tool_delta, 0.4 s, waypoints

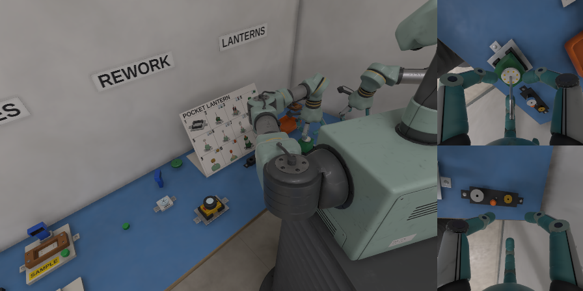R 548 582 865, 3 94 35, 96 -13 25, 59, tips 0 -38 147, 32 19 147, -33 19 147. L 337 619 797, 0 100 0, -47 0 88, 46, tips 0 31 132, 26 -15 133, -27 -15 132. Base. Camera 717, -6 63 78, 100 10 0

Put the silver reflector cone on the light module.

R511431522510469513499t500500500i500501500m500500500 L516483423487482494500i500500500m500500500 B500500500
